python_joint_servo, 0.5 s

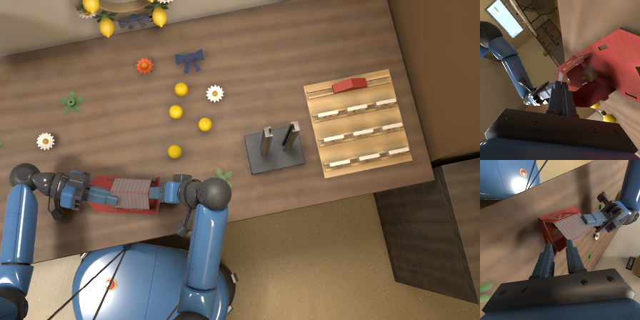R joints 1 -4 112 45 -106 7, 395 -71 106, -4 68 -74, -9 73 68, 26. L joints 10 -7 90 77 -102 -56, 365 48 84, -7 -98 -20, 73 9 -68, 1. Torso joints 646. Base. Camera 313 -299 1410, 15 3 -99, 16 -99 -1
right.servo_j([0.019, -0.072, 1.963, 0.779, -1.853, 0.118])
right.gripper.move(0.026)
left.servo_j([0.166, -0.118, 1.564, 1.336, -1.776, -0.980])
left.gripper.move(0.001)
torso.move(0.646)
base.move(0.000, 0.000, 0.000)

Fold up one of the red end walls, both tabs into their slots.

right.servo_j([-0.046, -0.051, 1.927, 0.823, -1.839, 0.169])
left.servo_j([0.162, -0.119, 1.565, 1.332, -1.772, -0.981])
left.gripper.move(0.003)
